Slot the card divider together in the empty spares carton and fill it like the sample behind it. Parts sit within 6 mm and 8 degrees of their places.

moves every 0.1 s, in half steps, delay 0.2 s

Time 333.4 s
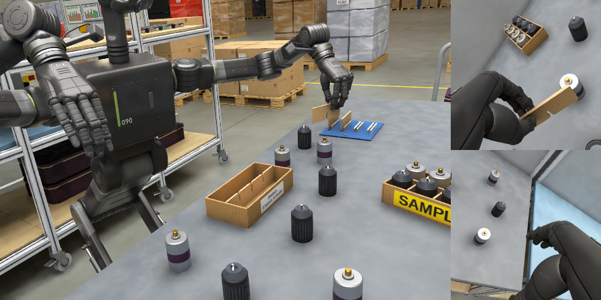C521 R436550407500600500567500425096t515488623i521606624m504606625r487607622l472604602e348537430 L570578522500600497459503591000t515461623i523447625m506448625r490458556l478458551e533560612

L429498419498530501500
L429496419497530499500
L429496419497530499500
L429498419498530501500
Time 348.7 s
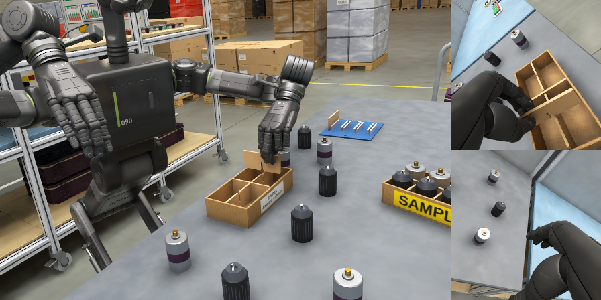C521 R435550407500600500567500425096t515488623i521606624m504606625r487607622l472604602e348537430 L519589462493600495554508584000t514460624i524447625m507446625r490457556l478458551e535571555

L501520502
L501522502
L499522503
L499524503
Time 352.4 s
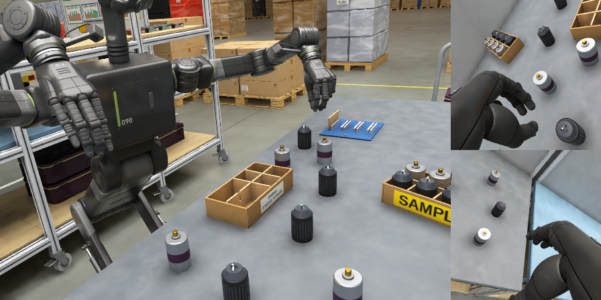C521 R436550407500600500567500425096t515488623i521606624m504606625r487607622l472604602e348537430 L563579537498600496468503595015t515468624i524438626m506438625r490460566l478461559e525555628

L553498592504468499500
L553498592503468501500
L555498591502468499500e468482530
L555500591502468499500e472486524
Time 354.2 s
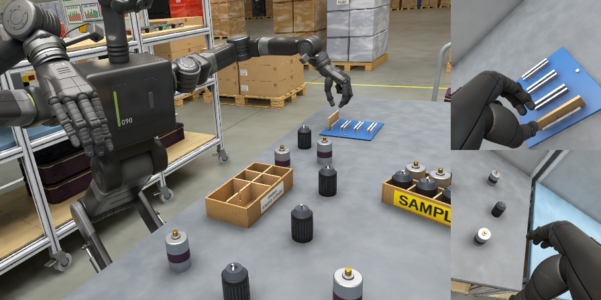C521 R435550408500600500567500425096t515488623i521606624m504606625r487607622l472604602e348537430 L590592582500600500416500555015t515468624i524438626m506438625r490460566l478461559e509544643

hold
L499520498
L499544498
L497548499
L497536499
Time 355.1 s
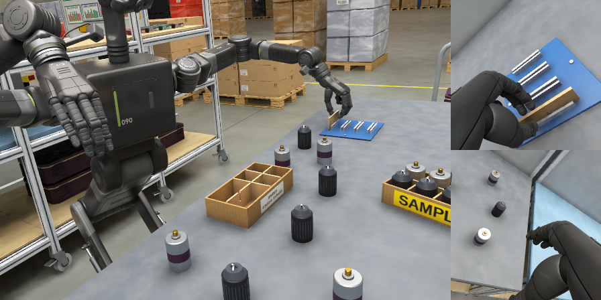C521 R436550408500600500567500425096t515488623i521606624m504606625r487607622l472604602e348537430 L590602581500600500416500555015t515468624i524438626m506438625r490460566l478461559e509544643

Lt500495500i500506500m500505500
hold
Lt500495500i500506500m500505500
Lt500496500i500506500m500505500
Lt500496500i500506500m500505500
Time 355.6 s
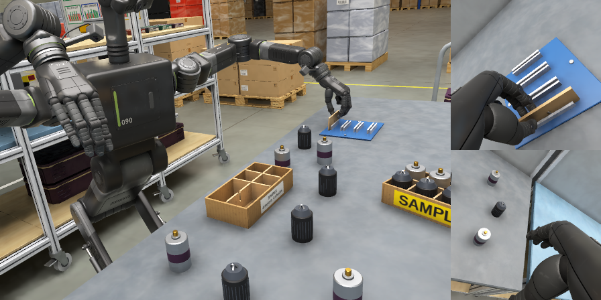C521 R435550408500600500567500425096t515488623i521606624m504606625r487607622l472604602e348537430 L590602581500600500416500555006t515463624i524444626m506443625r490460566l478461559e509544643

Lm500505500
Lt500495498i499504498m500501499
L498498501t501487495i498507497m500503497r500499498l501499498
Lt502480492i497509496m499507496r500500497
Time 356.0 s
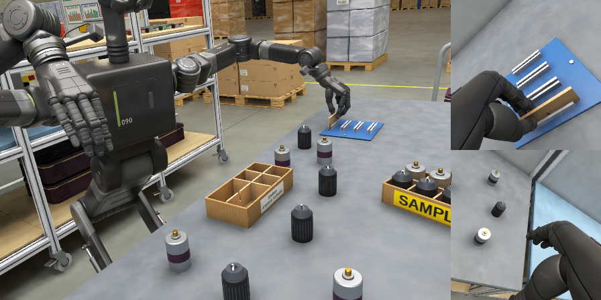C521 R435550408500600500567500425096t515488623i521606624m504606625r487607622l472604602e348537430 L590602581500600500416500555001t515463625i524447626m506447626r490460566l478461559e509544643

Lt502480492i497510496m499508496r500500497l501499497
L497480499i497511495r500500497
L497450499r500500497l501500498
L498420494r500500497l500500498
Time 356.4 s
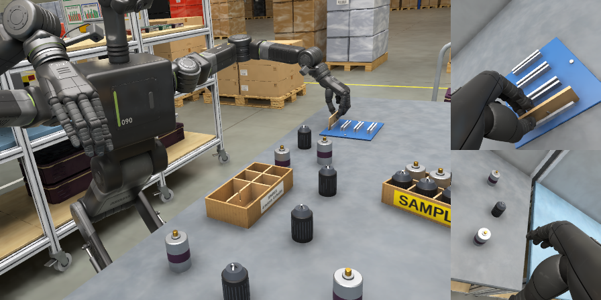C521 R436550408500600500567500425096t515488623i521606624m504606625r487607622l472604602e348537430 L590601581500600500416500555000t515461624i524447626m505447625r490460563l479460556e509544643

L497400491r500500497l500500498
L487408469500506500500
L474434437498518501500r500499497l500499498
L465464411498526501500
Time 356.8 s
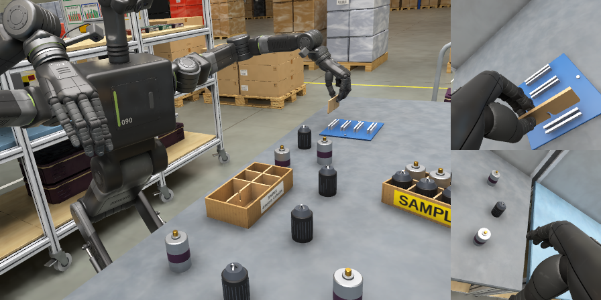C521 R435550408500600500567500425096t515488623i521606624m504606625r487607622l472604602e348537430 L589582578500600500417500556000t515461624i524447626m505447625r490460559l479460554e510544642

L461484401499528498500
L460496397499528498500r500499499l500499498
L460498397498528501500
L458498396496528501500
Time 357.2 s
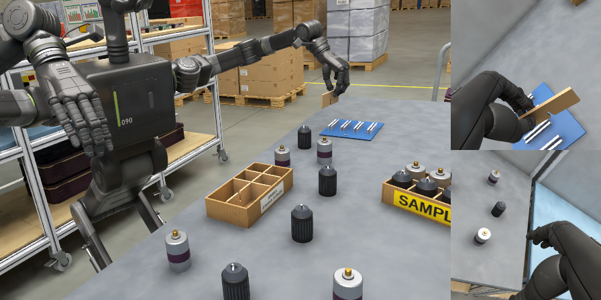C521 R435550408500600500567500425096t515488623i521606624m504606625r487607622l472604602e348537430 L582578561501600499429501570000t515461624i524447626m505447625r490459557l478459552e516548638

L456498399497528499500r499499499
L455498399497528499500e542532437
L451498401498528501500e538528434
L447498402498528501500
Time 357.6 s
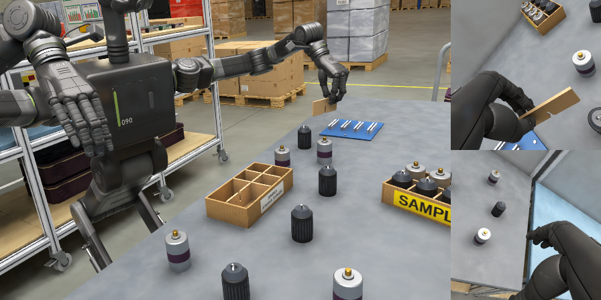C521 R436550407500600500567500425096t515488623i521606624m504606625r487607622l472604602e348537430 L572578535500600498447502585000t515461624i524447626m505447625r490458556l478458551e528558623

L444498405497528499500
L443498408497528499500
L441498408498528501500
L438498412498528501500
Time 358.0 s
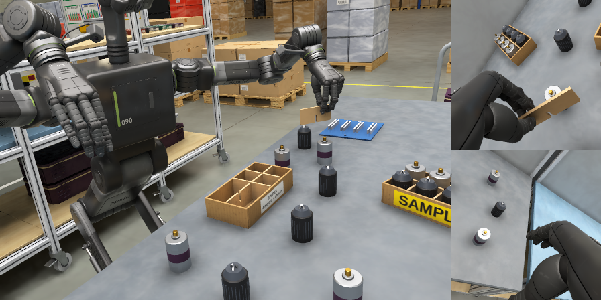C521 R436550407500600500567500425096t515488623i521606624m504606625r487607622l472604602e348537430 L560578514500600496466503594000t515461624i524447626m505447625r490458556l478458551e535564607

L434496413497528499500
L432498414497528499500e512506420
L431498416497528499500
L431498416497528499500
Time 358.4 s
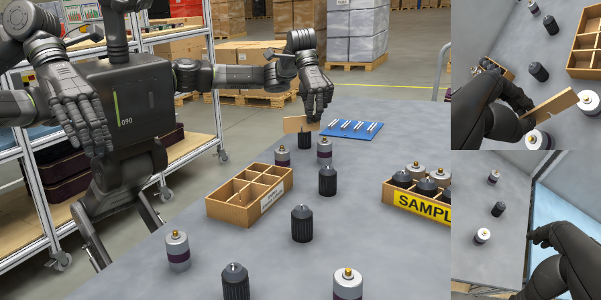C521 R436550407500600500567500425096t515488623i521606624m504606625r487607622l472604602e348537430 L547578494499600496487504599000t515461624i524447626m505447625r490458556l478458551e539567589

L430498414498528501500
L431496416498528501500
L431498418497528499500
L431498418497528499500
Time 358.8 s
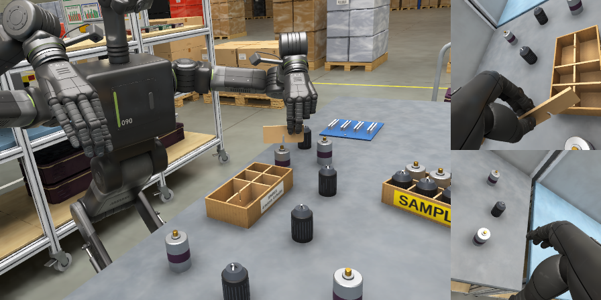C521 R435550407500600500567500425096t515488623i521606624m504606625r487607622l472604602e348537430 L532578475498600495509505600000t515461624i524447626m505447625r490458556l478458551e539568569

L433498417498526501500
L431498416498528501500
L431496416496528499500e465486412
L435506421496528499500
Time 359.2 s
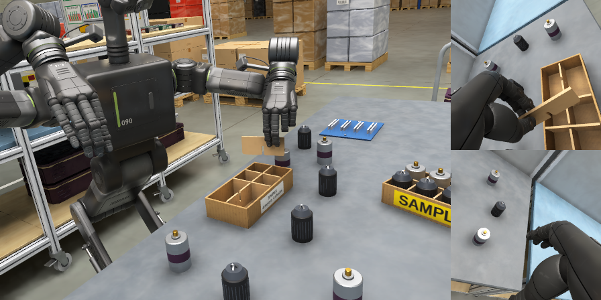C521 R435550407500600500567500425096t515488623i521606624m504606625r487607622l472604602e348537430 L519578459497600495526506596000t515461624i524447626m505447625r490458556l478458551e535568554

L442518429497528499500
L456538446497528499500
L478550472497522499500
L494544494498514501500
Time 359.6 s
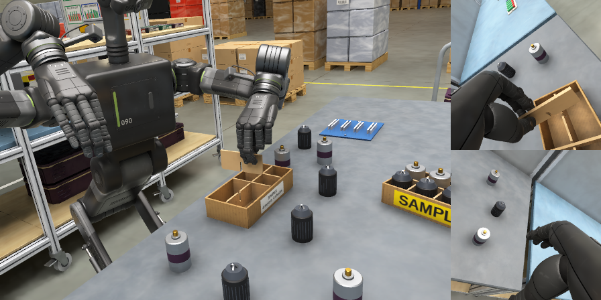C521 R435550407500600500567500425096t515488623i521606624m504606625r487607622l472604602e348537430 L505581442497600494547507588000t515461624i524447626m505447625r490458556l478458551e527566536

L499520503
hold
hold
hold
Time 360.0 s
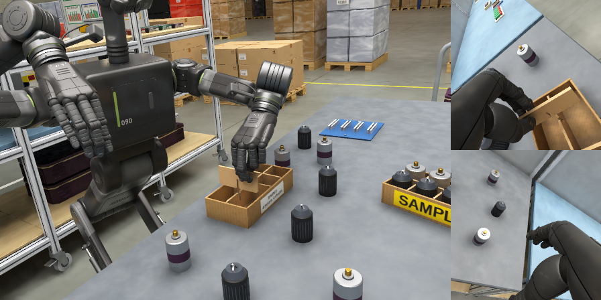C521 R435550407500600500567500425096t515488623i521606624m504606625r487607622l472604602e348537430 L503588439496600494555508583000t515461624i524447626m505447625r490458556l478458551e524570533

hold
hold
L505496507
hold
hold
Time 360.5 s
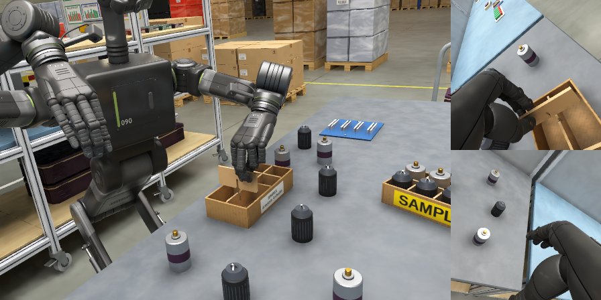C521 R435550407500600500567500425096t515488623i521606624m504606625r487607622l472604602e348537430 L503588439496600494554507584000t515461624i524447626m505447625r490458556l478458551e524570533

L499498503
hold
hold
L499502504502500499500
L498506507
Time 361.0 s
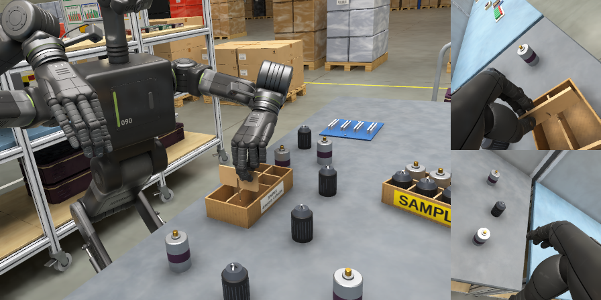C521 R435550407500600500567500425096t515488623i521606624m504606625r487607622l472604602e348537430 L504588440496600494554507584000t515461624i524447626m505447625r490458556l478458551e524570533

L498508507501500497500
L499512504
L499516504
L501520504t503480492r500499500
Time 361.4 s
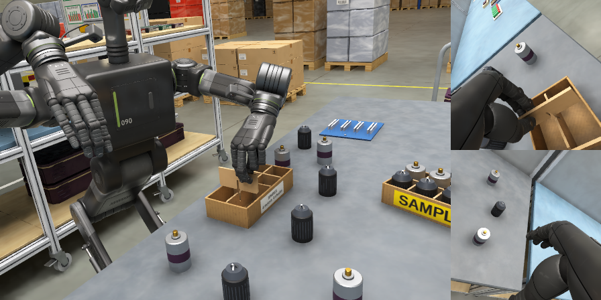C521 R435550407500600500567500425096t515488623i521606624m504606625r487607622l472604602e348537430 L503590440497600495555506584000t515461624i524447626m505447625r490458556l478458551e524571533

L501520502
L499522503
L499524503
L501526502
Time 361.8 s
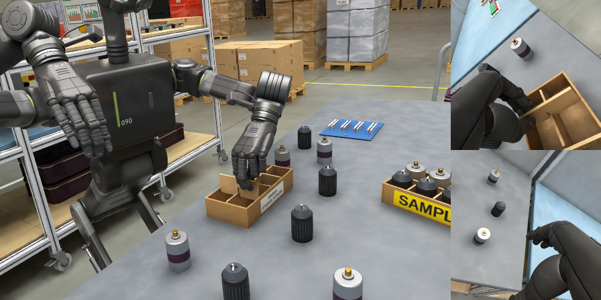C521 R435550407500600500567500425096t515488623i521606624m504606625r487607622l472604602e348537430 L503595440497600495554506584000t515461624i524447626m505447625r490457556l478458551e524574534

L501526502
L499524504
L499514504
hold
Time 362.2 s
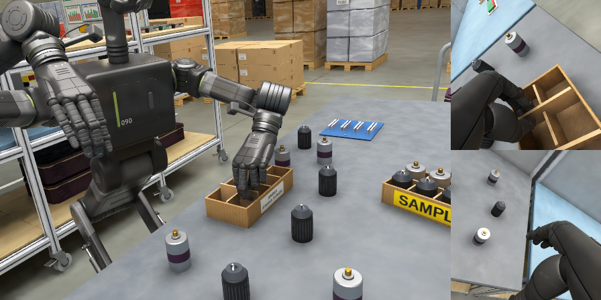C521 R435550407500600500567500425096t515488623i521606624m504606625r487607622l472604602e348537430 L503602440497600495555506584000t515461624i524447626m505447625r490457556l478458551e524578535

L501498502
hold
Lt503484494i498509497m500506497
Lt501494498i499503499m500503499
L501500502t500501500i500499500m500499500
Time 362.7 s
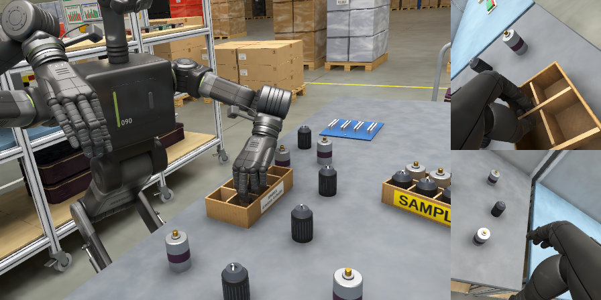C521 R435550407500600500567500425096t515488623i521606624m504606625r487607622l472604602e348537430 L503602440497600495554506584000t515461624i524447626m506446625r490457556l478458551e524578535

Lt500501500m500499500
Lt500501500i500498500m500498500
L499498504t500502500i500498500m500498500
L499496504t500505500i500494500m500495500r500500501l500500501
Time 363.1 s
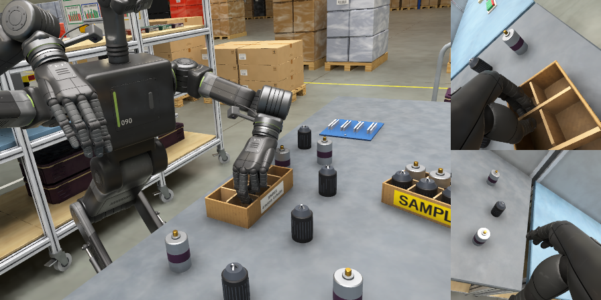C521 R435550407500600500567500425096t515488623i521606624m504606625r487607622l472604602e348537430 L503603440497600495554506584003t515463624i524446626m506445625r490457556l478458551e523578535

L501474502t500505500i500493500m500495500r500502503l500501504
L501446502r500501503l501503504e504468492
L499424503i500498500r500502506l500501504e505456490
L499418504m501499500r500501504l500500502e502452487
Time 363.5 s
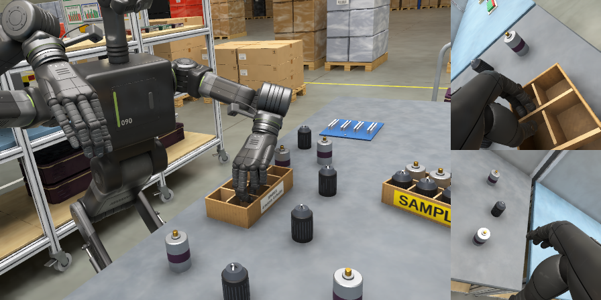C521 R435550407500600500567500425096t515488623i521606624m504606625r487607622l472604602e348537430 L503597440497600495555506584014t514468624i524438626m506439625r490458559l478460554e524575535

L499420503r500500504l501500502
L499430503r500500502l501500502
L501458504r500500502
L501482504r500500502l500500502
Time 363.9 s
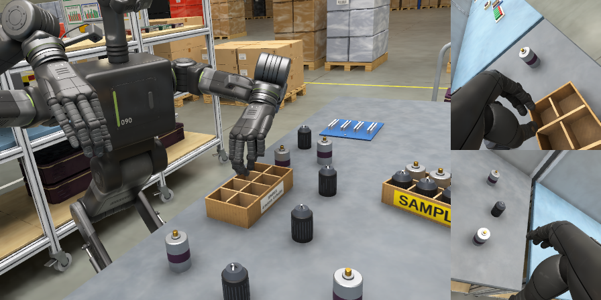C521 R435550407500600500567500425096t515488623i521606624m504606625r487607622l472604602e348537430 L503582440497600495555506584015t515468624i524438626m507439625r490459563l478460556e524567533

hold
Lr500501501
hold
Lt500504501i500495501m499502498l501500501
Lt500516503i498481503m498513487
Lt500530502i495468501m499520468
